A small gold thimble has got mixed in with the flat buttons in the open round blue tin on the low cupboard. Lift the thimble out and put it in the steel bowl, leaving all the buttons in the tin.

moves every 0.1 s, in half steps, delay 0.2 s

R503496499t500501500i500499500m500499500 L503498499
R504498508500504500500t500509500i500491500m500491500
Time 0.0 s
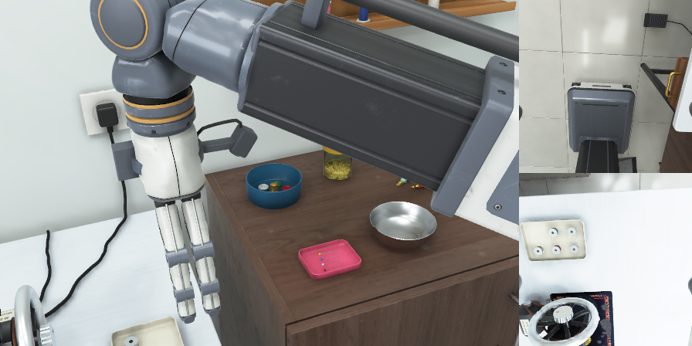C531 R479586362500600500533500406126t500425646i512574647m488574647e502531353 L467567220500600499466501594126t500575645i512426647m488426647e490514222

R510502521501508503500t500512500i500488500m500488500
R515506542501516506500t500511500i500489500m500489500
R522508561502522508500t500508499i500490499m500490499 L503496499
R526512576503528509500t500506500i500489500m500489500
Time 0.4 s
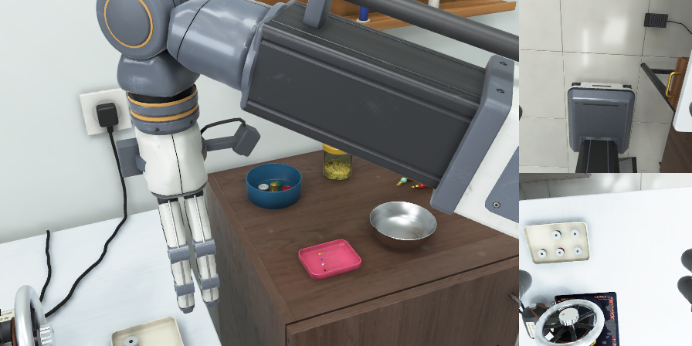C531 R480586366499600500528501404108t500437646i512562647m488562647e504532356 L467567220500600499466501594126t500575645i512426647m488426647e490514222

R529514585503532509500t500506500i500489500m500489500
R531516589503534509500t500506500i500488500m500488500
R532516592504536512500t500507500i500489500m500489500
R530516591504534512500t500508500i500489500m500489500
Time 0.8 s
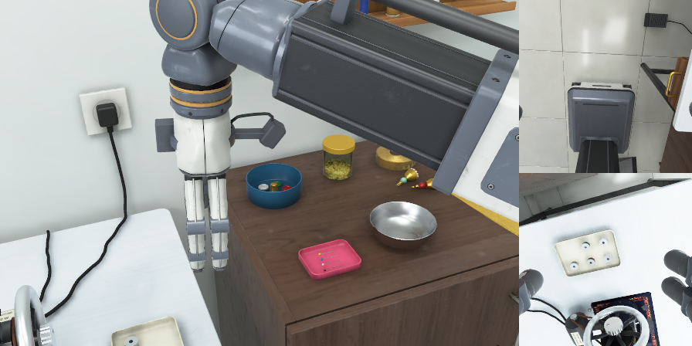C531 R485590382492600503507503400088t500444646i512549647m488549647e511535368 L467567220500600499466501594126t500575645i512426647m488426647e490514222

R530516591505534511500t500509500i500488500m500488500
R529518590503534509500t500509500i500488500m500488500
R530518591503536509500t500509500i500488500m500488500
R530518591504536512500t500508500i500495500m500495500
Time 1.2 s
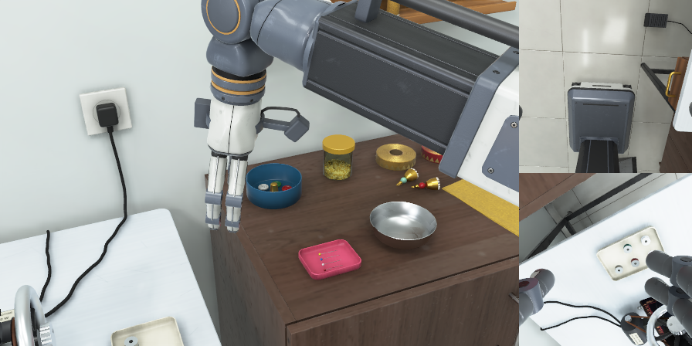C531 R491594401486599507483505402064t500454646i512535647m488535647e518539381 L467567220500600499466501594126t500575645i512426647m488426647e490514222

R529518590504534512500t500511500i500495500m500495500
R529520590505534511500t500512500
R527520591505534511500t500501500i500498500m500498500
R529520590505536511500t500509498i500491498m500491498
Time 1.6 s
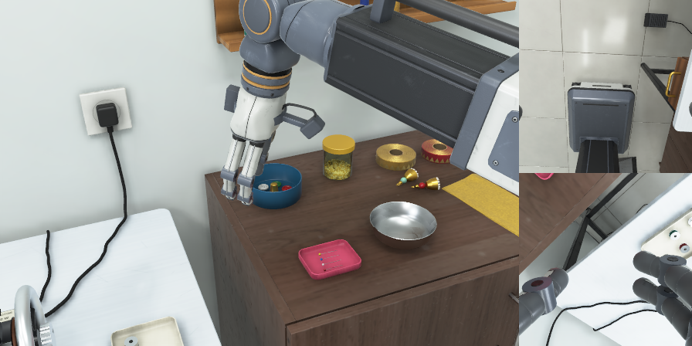C531 R495597417481598512462504407047t500464646i512528647m488528647e524542391 L467566220500600499466501594126t500575645i512426647m488426647e490514222

R527522588504536512500t500505500i500499500m500499500
R527522588505534511500t500510498i500494499m500494499
R526524590503534509500t500501501i500503501m500503501
R526524590503534509500t500499500
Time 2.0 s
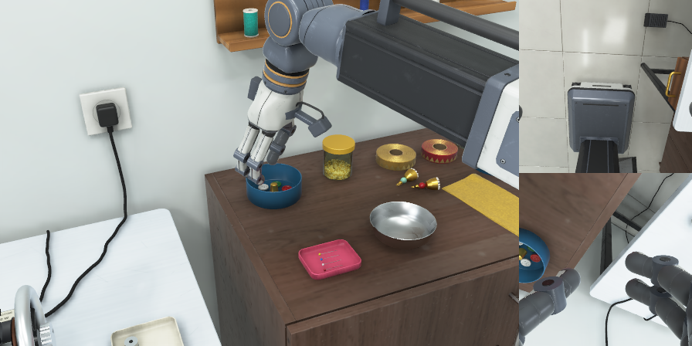C531 R500602435478596519440502420034t500473645i512523646m488523646e529546403 L467566220500600499466501594126t500575645i512426647m488426647e490514222

R524524589504536512500
R524528586504534512500t500499500i500502500m500502500
R524530586505534511500
R522534585503534509500
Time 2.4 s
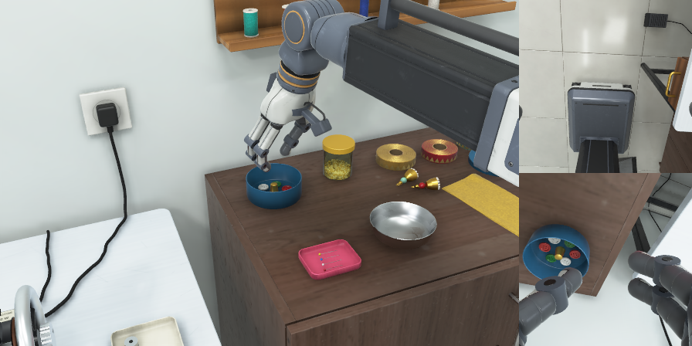C531 R505609456477593527421498438036t500473645i512526647m488526647e534553419 L467566220500600499466501594126t500575645i512426647m488426647e490514222

R520536584505536511500
R516538576503534509500
R509538564503528509500
R503534546503522507500
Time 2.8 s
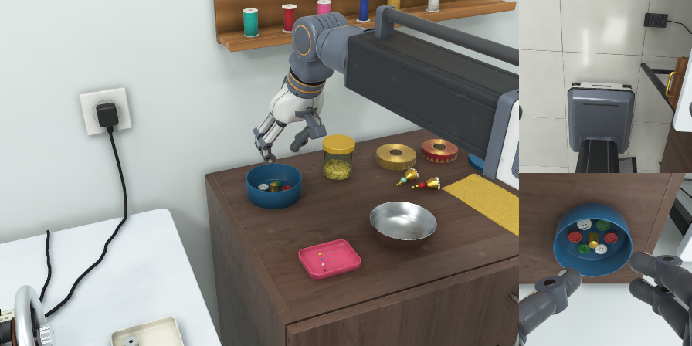C531 R509616473478591534409493459036t500473645i512526647m488526647e535561431 L467566220500600499466501594126t500575645i512426647m488426647e490514222

R501528527504516505500
R499516512502508504500
hold
hold
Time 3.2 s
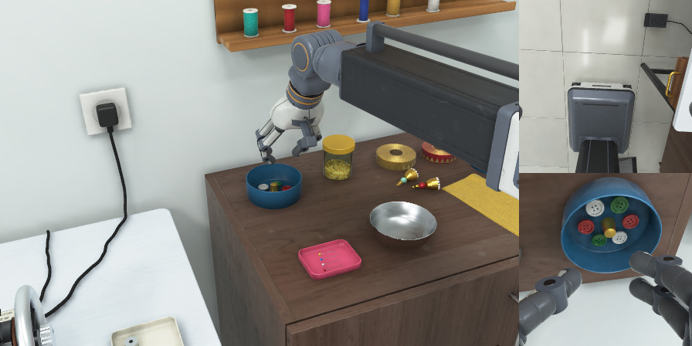C531 R509623480479590538405490470036t500473645i512526647m488526647e535567435 L467566220500600499466501594126t500575645i512426647m488426647e490514222

hold
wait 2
R501494498
R502492497
hold
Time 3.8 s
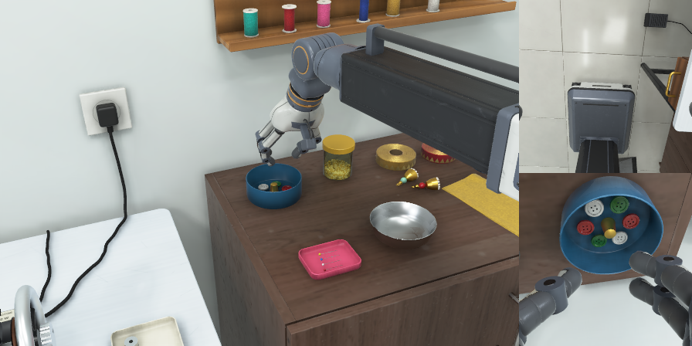C531 R509623480478590538405490470036t500473645i512526647m488526647e535567435 L467566220500600499466501594126t500575645i512426647m488426647e490514222

hold
R503496499
hold
R502498501t500503500i500496500m500496500
R496508502t500505500i500495500m500495500
R491520506i500495500m500495500
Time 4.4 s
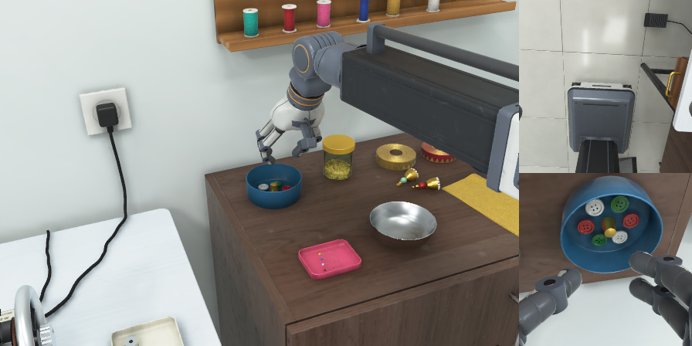C531 R509622480478590538405490470035t500473645i512526647m488526647e535567435 L467566220500600499466501594126t500575645i512426647m488426647e490514222

R486534510t500505500i500495500m500495500
R485542512498500499500t500503499i500497499m500497499
R488548511t500502500i500498500m500498500
R490548510t500502499i500498499m500498499
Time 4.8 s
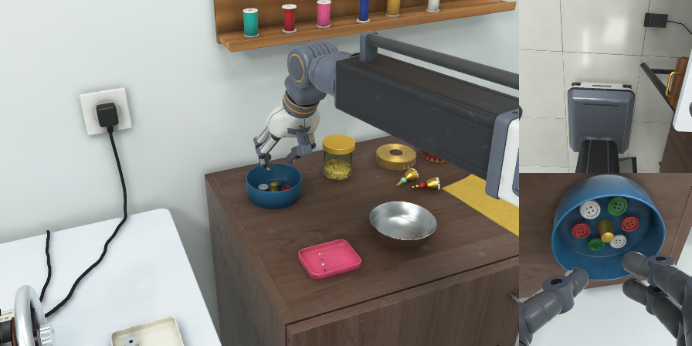C531 R507628482478590538405490470024t500479645i512520647m488520647e533570437 L467566220500600499466501594126t500575645i512426647m488426647e490514222

R494542505t500501500i500498500m500498500
R496534502t500501500
R499522502t500500501
R501516503t500503501i500496501m500496501
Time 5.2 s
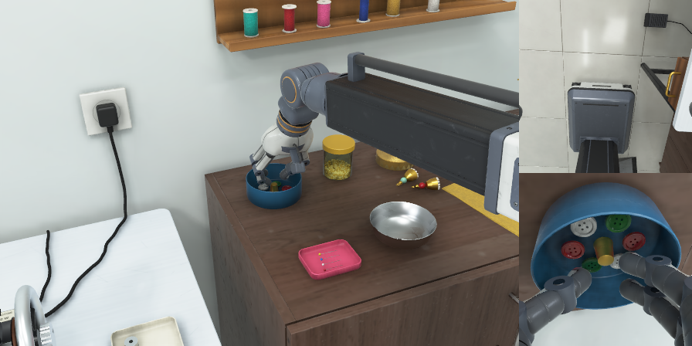C531 R505637484479590537405490470020t500481645i512518646m488518646e531579440 L467566220500600499466501594126t500575645i512426647m488426647e490514222

R502508501t500504500i500496500m500496500
R501502498t500505500i500495500m500495500
R501498498t500505500i500494500m500494500
Rt500504500
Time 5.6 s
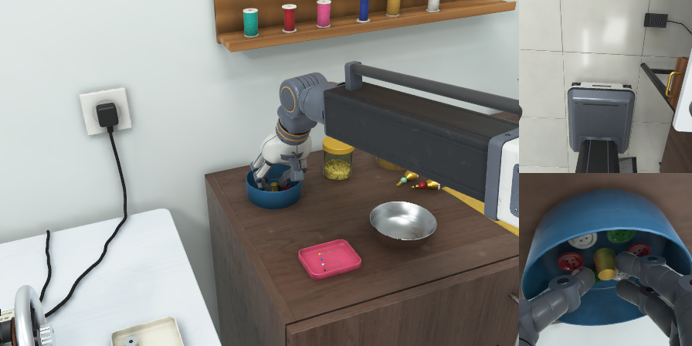C531 R504641484479590537405490470013t500484645i512514647m488514647e530583440 L467566220500600499466501594126t500575645i512426647m488426647e490514222

Rt500499500i500500499m500495500
Rt500499500i500500499m500494500
Rt500501499i500498499m500497499
R501494498t500505498i500495499
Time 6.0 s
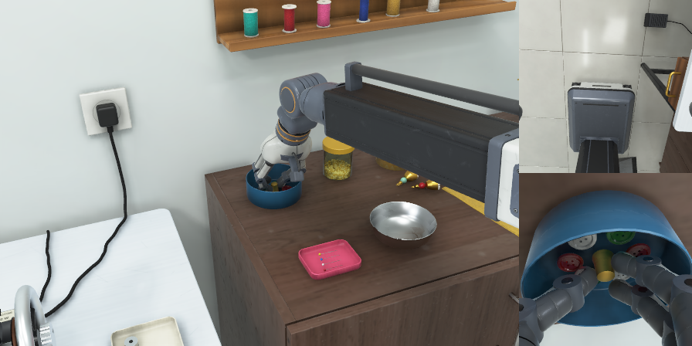C531 R504641484479590537405490470009t500485646i512513647m488508647e530583440 L467566220500600499466501594126t500575645i512426647m488426647e490514222

R502490497t500506498m500499499
R503478495
R506462492i500494498
R508446488t500503499
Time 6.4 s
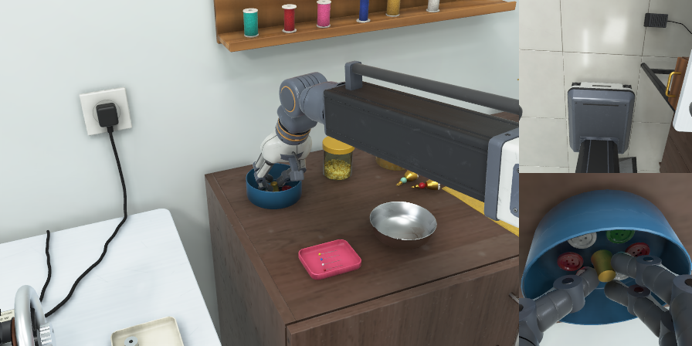C531 R504640484479590537405490470005t500487645i512512647m488506646e530582440 L467566220500600499466501594126t500575645i512426647m488426647e490514222

R509436487
R509434487
R508446488
R506462492
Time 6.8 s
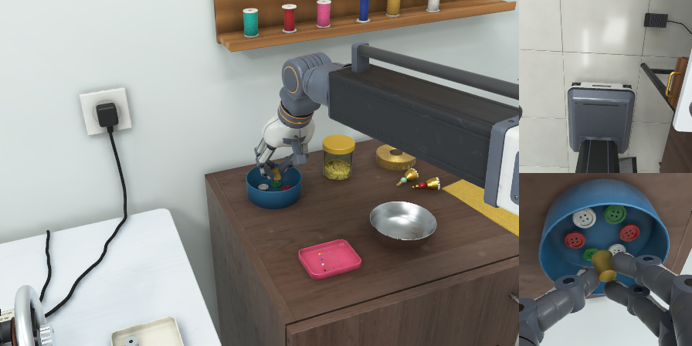C531 R506629482479590537405490470005t500487645i512512647m488506646e532572438 L467566220500600499466501594126t500575645i512426647m488426647e490514222

R502480497
hold
hold
hold
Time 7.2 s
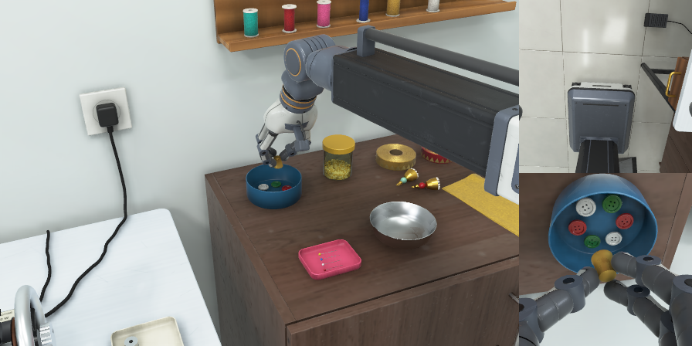C531 R506624481479590537405490470005t500487645i512512647m488506646e532568437 L467566220500600499466501594126t500575645i512426647m488426647e490514222

R514488490500502500500
R527480482498502499500
R547474469496504499500
R561476460496506499500
R574480451496508499500
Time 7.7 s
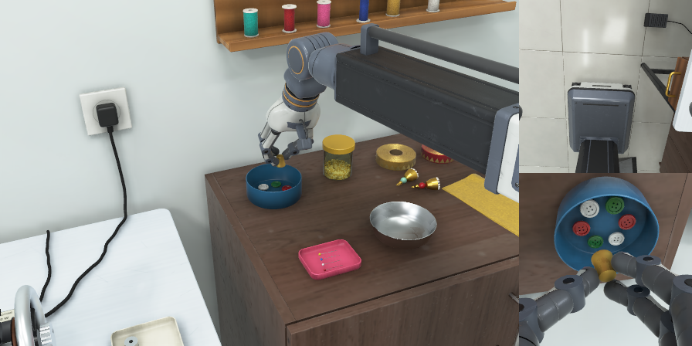C531 R509622479480591537405491471005t500487645i512512647m488506646e536565434 L467566220500600499466501594126t500575645i512426647m488426647e490514222

R582484444494508498500
R587490443494510498500
R587494443494510498500
R587500443494508498500
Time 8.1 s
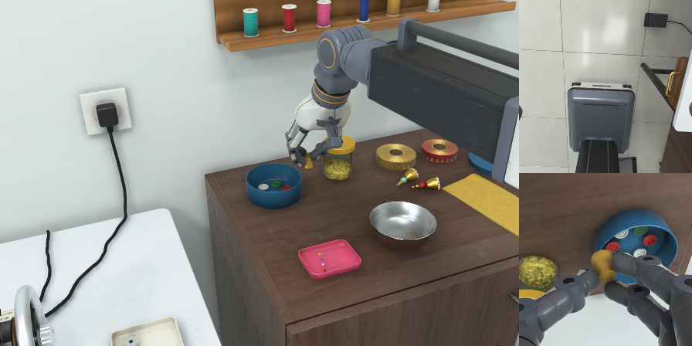C531 R522619471481592535404490475005t500487645i512512647m488506646e545563427 L467566220500600499466501594126t500575645i512426647m488426647e490514222

R587504443493508500500
R587510443494508498500
R583516445494510498500i500493497
R574520451494508498500
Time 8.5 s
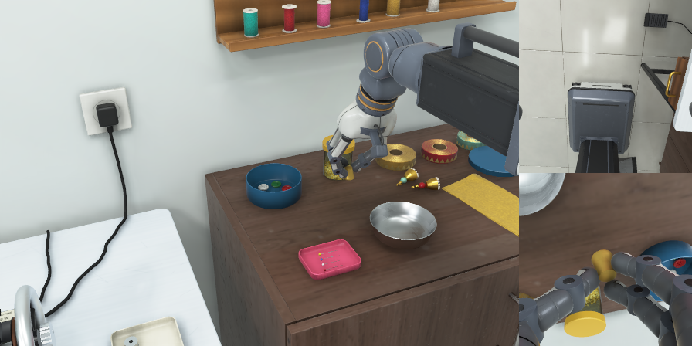C531 R541620458484593532402489482005t500487645i512512647m488506646e563563414 L467566220500600499466501594126t500575645i512426647m488426647e490514222

R561524460496506499500
R544522472496504499500
R528518483
R514510493498502499500
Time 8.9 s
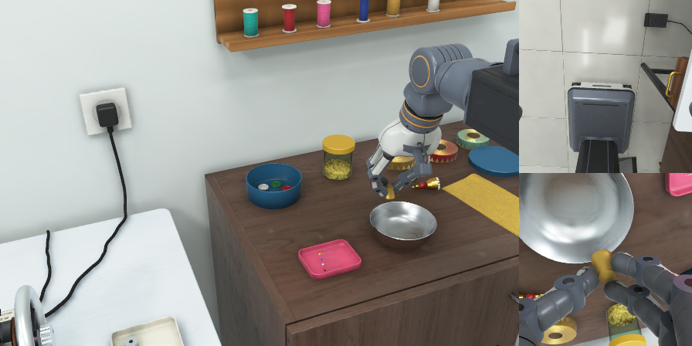C531 R555625449486594530401490488005t500487645i512512647m488506646e573566406 L467566220500600499466501594126t500575645i512426647m488426647e490514222

hold
R501498498
hold
hold
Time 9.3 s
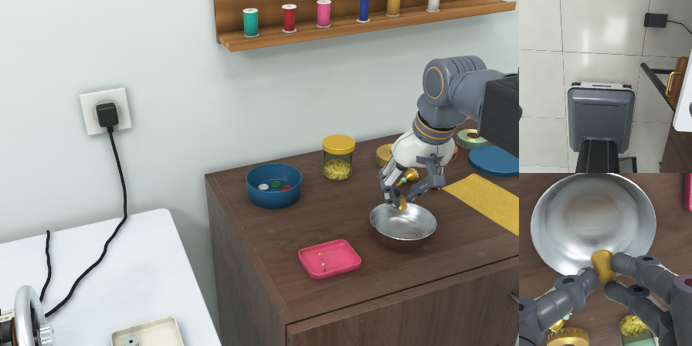C531 R558627447487595529401490489005t500487645i512512647m488506646e574567406 L467566220500600499466501594126t500575645i512426647m488426647e490514222

R503510495
R506526495
R506542495
R505546496
R503542495
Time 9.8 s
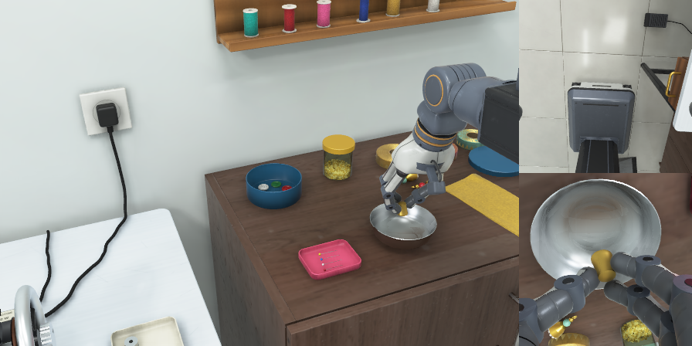C531 R558632447487595529401490489005t500487645i512512647m488506646e574571405 L467566220500600499466501594126t500575645i512426647m488426647e490514222

R502534497
R501524498
R500516500t500502499i500495498
R501508498t500501500i500498500
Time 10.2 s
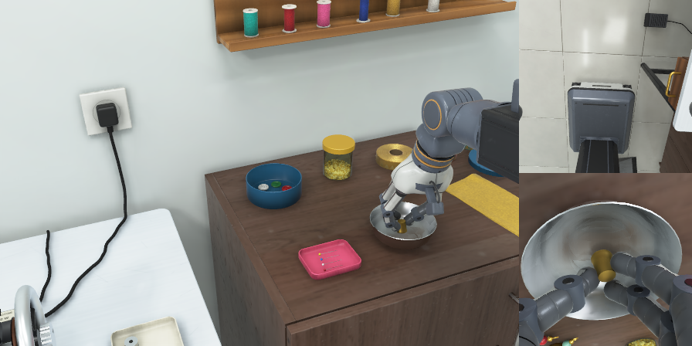C531 R559639446487595529401490489005t500487645i512512647m488506646e574576405 L467566220500600499466501594126t500575645i512426647m488426647e490514222

R501502498t500499500i500501500m500501500
R503500499t500498500i500502500m500503500
Rt500497500i500503500m500504500
Rt500496500i500504500m500505500
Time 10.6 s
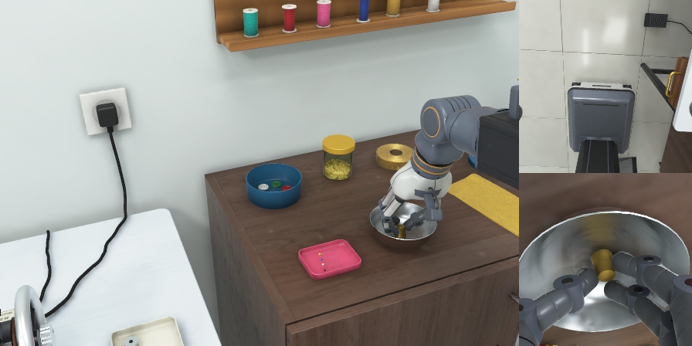C531 R558641446487595529401490489008t500485645i512513647m488507646e574579405 L467566220500600499466501594126t500575645i512426647m488426647e490514222

Rt500494500i500506500m500511501
Rt500496500m500510501
hold
R501496498t500499500m500504500
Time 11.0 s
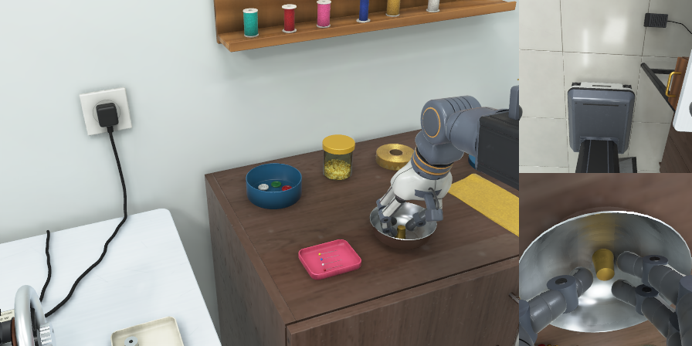C531 R559641446487595529401490489018t500481645i512518647m488514646e574579405 L467566220500600499466501594126t500575645i512426647m488426647e490514222

R501492498
R501486498t500498500i500502500m500503500
R500470500t500497500i500503499m500504500
R501452498t500498500m500502500
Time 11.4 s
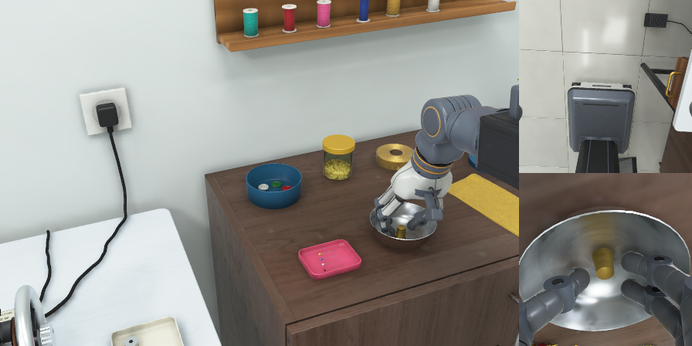C531 R559640446487595529401490489024t500479645i512520647m488520647e574578405 L467566220500600499466501594126t500575645i512426647m488426647e490514222

R501432498t500490500i500510500m500509500
R501418498t500490500i500510500m500510500
R502416501
R503422499
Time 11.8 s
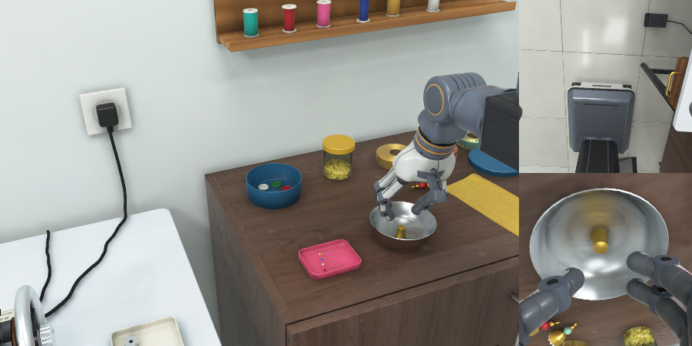C531 R559628446487595529401490489041t500470646i512528647m488528647e574569405 L467566220500600499466501594126t500575645i512426647m488426647e490514222

R503440499
R501456498
R500474500
hold
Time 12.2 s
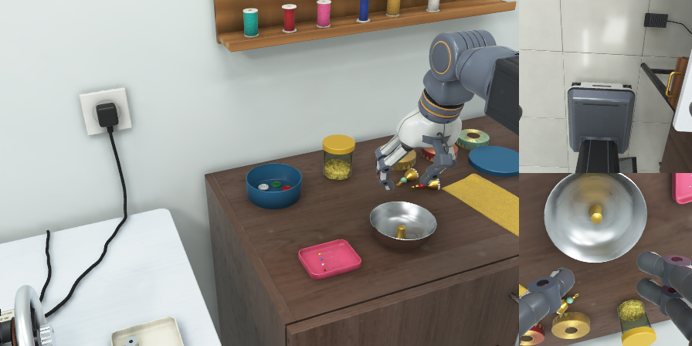C531 R559617446487595529401490489048t500467645i512532646m488532647e575560405 L467566220500600499466501594126t500575645i512426647m488426647e490514222

hold
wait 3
R501500498
hold
hold
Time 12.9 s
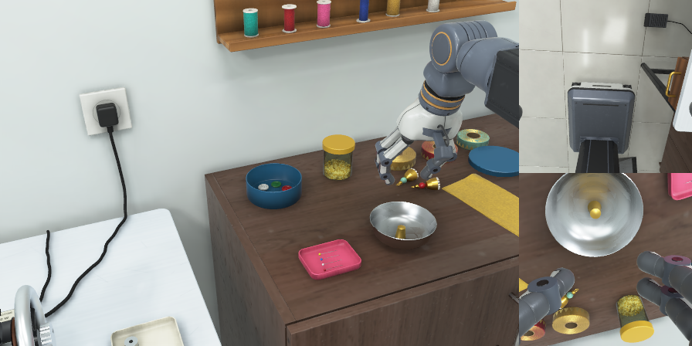C531 R559615446487595529401490489048t500467645i512532646m488532647e574558405 L467566220500600499466501594126t500575645i512426647m488426647e490514222

hold
hold
hold
hold
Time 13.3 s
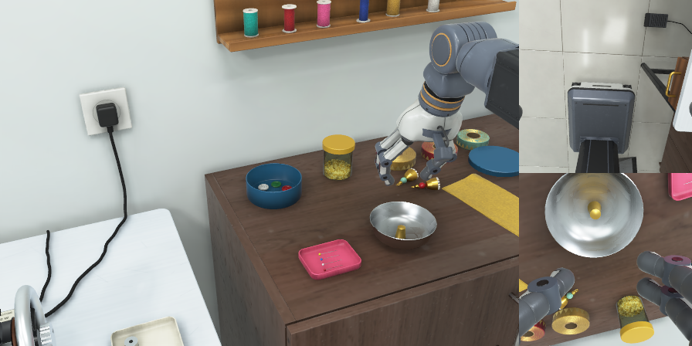C531 R559615446487595529401490489048t500467645i512532646m488532647e574558405 L467566220500600499466501594126t500575645i512426647m488426647e490514222

hold
hold
hold
hold
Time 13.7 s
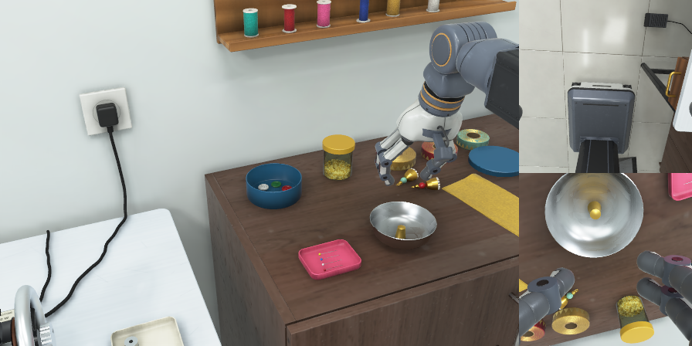C531 R559615446487595529401490489048t500467645i512532646m488532647e574558405 L467566220500600499466501594126t500575645i512426647m488426647e490514222

hold
hold
hold
hold
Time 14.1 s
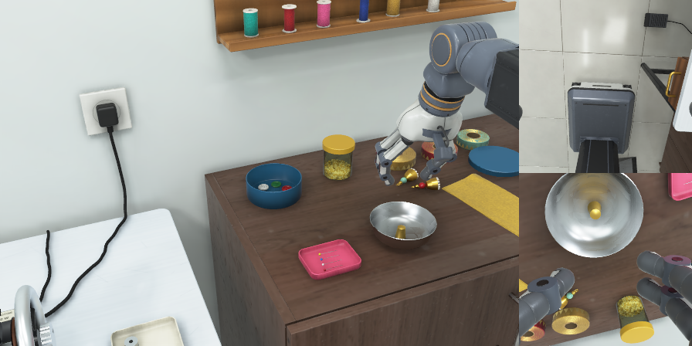C531 R559615446487595529401490489048t500467645i512532646m488532647e574558405 L467566220500600499466501594126t500575645i512426647m488426647e490514222

done
